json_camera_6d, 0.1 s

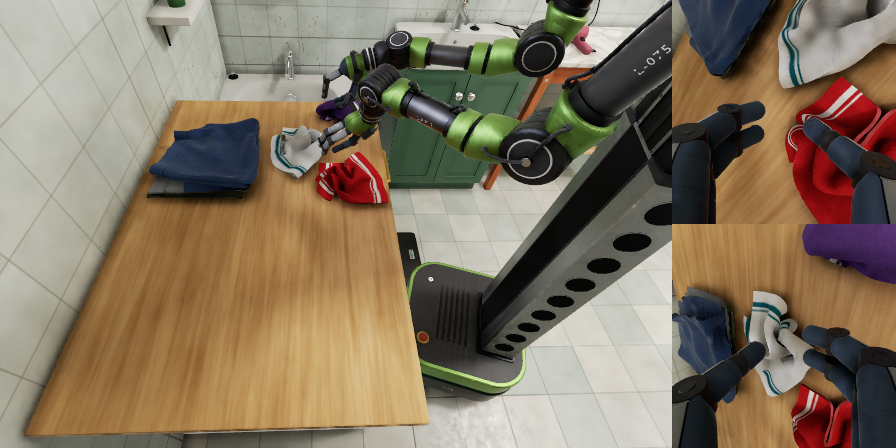R -12 -389 1057, -59 49 64, 80 23 56, 31, tips 0 -25 145, 12 24 147, -12 24 147. L -14 -207 930, -69 42 59, 63 -7 77, 33, tips 0 25 145, 12 -24 146, -12 -24 146. Base. Camera 1564, 3 -62 -78
{"right": {"position": [-0.012, -0.389, 1.057], "rotation": [-0.121, -0.841, 0.527, 0.797, 0.234, 0.557], "gripper": 0.031, "thumb": [0.000, -0.025, 0.145], "index": [0.012, 0.024, 0.147], "middle": [-0.012, 0.024, 0.147]}, "left": {"position": [-0.014, -0.207, 0.930], "rotation": [-0.364, -0.906, 0.214, 0.628, -0.069, 0.775], "gripper": 0.033, "thumb": [0.000, 0.025, 0.145], "index": [0.012, -0.024, 0.146], "middle": [-0.012, -0.024, 0.146]}, "base": [0.000, 0.000, 0.000]}

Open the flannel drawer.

{"right": {"position": [0.030, -0.383, 1.059], "rotation": [-0.124, -0.827, 0.549, 0.805, 0.240, 0.543], "gripper": 0.032, "thumb": [0.000, -0.025, 0.145], "index": [0.012, 0.024, 0.147], "middle": [-0.012, 0.024, 0.147]}, "left": {"position": [0.002, -0.193, 0.923], "rotation": [-0.518, -0.845, 0.134, 0.588, -0.238, 0.773], "gripper": 0.032, "thumb": [0.000, 0.026, 0.145], "index": [0.012, -0.024, 0.146], "middle": [-0.012, -0.024, 0.146]}, "base": [0.000, 0.000, 0.000]}
